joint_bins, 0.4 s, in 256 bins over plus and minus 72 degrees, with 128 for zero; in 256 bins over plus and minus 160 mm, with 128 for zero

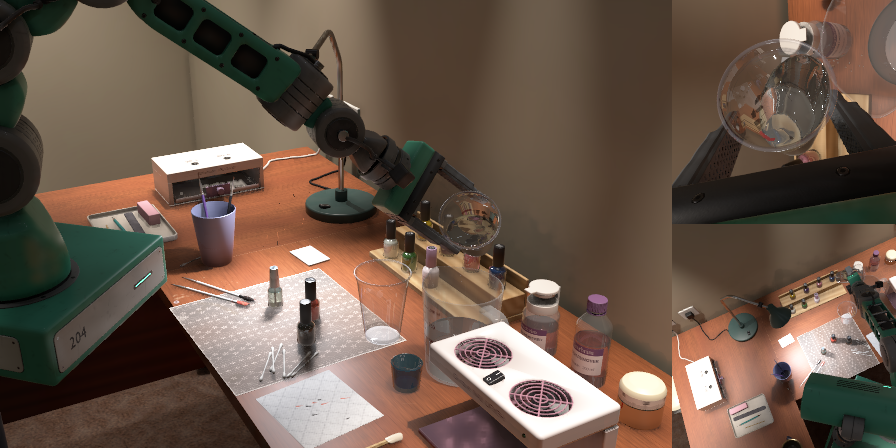R joints -34 7 41 87 3 -5 73, 608 348 213, 66 39 -64, -35 -59 -73, 78. Torso joints 542. Camera 766 -790 713, -28 87 -40, 95 30 -1

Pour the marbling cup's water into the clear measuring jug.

133 126 132 131 120 114 140 171 128
